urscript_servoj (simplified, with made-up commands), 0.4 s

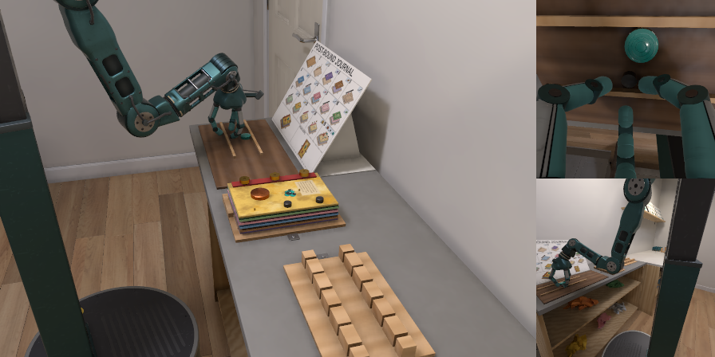R joints -5 11 105 31 -84 148, 472 109 32, -3 13 -99, -71 -70 -7, 35, tips 0 -26 152, 22 13 152, -22 13 152. Torso joints 665. Base. Camera -73 -1148 630, 42 76 -49, 88 -48 0
servoj([-0.0826, 0.1965, 1.8320, 0.5438, -1.4616, 2.5830])
rq_move(195)
set_thumb([0.000, -0.026, 0.152])
set_index([0.022, 0.013, 0.152])
set_middle([-0.022, 0.013, 0.152])
set_torso([0.665])
set_base([0.000, 0.000, 0.0000])

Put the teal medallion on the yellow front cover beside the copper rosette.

servoj([-0.1035, 0.2024, 1.8082, 0.5341, -1.4377, 2.5904])
set_index([0.023, 0.013, 0.153])
set_base([0.000, 0.000, 0.0002])
